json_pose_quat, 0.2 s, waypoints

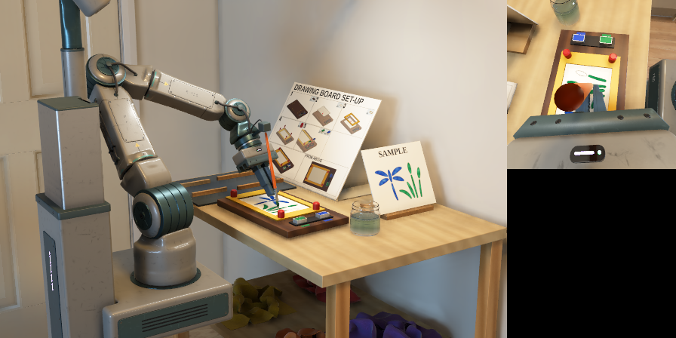R 390 52 68, 16 -57 -81, -97 -25 -1, 6. Base. Camera -645 -1563 631, 50 83 -25, 85 -52 -1
{"arm": {"position": [0.390, 0.052, 0.068], "rotation": [0.186, 0.752, -0.582, 0.248], "gripper": 0.006}, "base": [0.000, 0.000, 0.000]}

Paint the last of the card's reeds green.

{"arm": {"position": [0.378, 0.050, 0.067], "rotation": [0.188, 0.752, -0.583, 0.244], "gripper": 0.000}}
